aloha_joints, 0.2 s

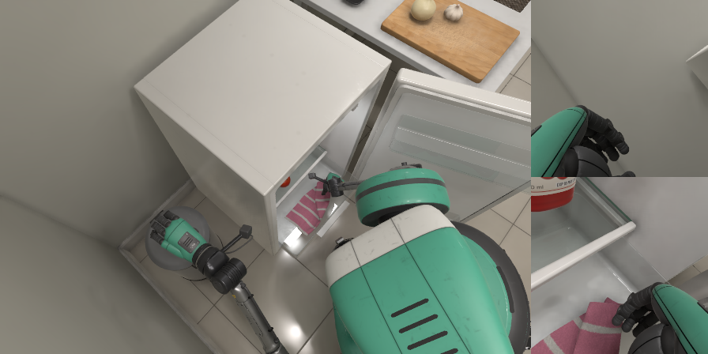R joints -5 24 7 67 -3 -42 128, 197 -512 179, 22 11 -97, -44 -87 -20, 36, tips 15 21 124, 21 72 126, 4 73 126, -13 73 122, -27 74 110. L joints 78 -3 -49 89 8 -43 27, 691 -209 804, 55 -46 -70, -54 44 -72, 20, tips 15 -29 125, 21 -64 125, 4 -64 125, -12 -65 122, -28 -68 109. Torso joints 21. Camera 425 42 1637, 2 -40 -92, -100 5 -5
[1.360, -0.049, -0.847, 1.552, 0.136, -0.751, 0.476, 0.21, 0.015, -0.029, 0.125, 0.021, -0.064, 0.125, 0.004, -0.064, 0.125, -0.012, -0.065, 0.122, -0.028, -0.068, 0.109, -0.091, 0.412, 0.121, 1.170, -0.045, -0.725, 2.238, 0.38, 0.015, 0.021, 0.124, 0.021, 0.072, 0.126, 0.004, 0.073, 0.126, -0.013, 0.073, 0.122, -0.027, 0.074, 0.110, 0.021]

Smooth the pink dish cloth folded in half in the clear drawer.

[1.358, -0.049, -0.847, 1.551, 0.136, -0.749, 0.476, 0.21, 0.015, -0.029, 0.124, 0.021, -0.064, 0.125, 0.004, -0.064, 0.126, -0.013, -0.065, 0.122, -0.028, -0.068, 0.109, -0.027, 0.430, 0.025, 1.100, -0.122, -0.685, 2.212, 0.38, 0.015, 0.021, 0.124, 0.021, 0.072, 0.126, 0.004, 0.073, 0.125, -0.013, 0.072, 0.122, -0.027, 0.075, 0.110, 0.021]
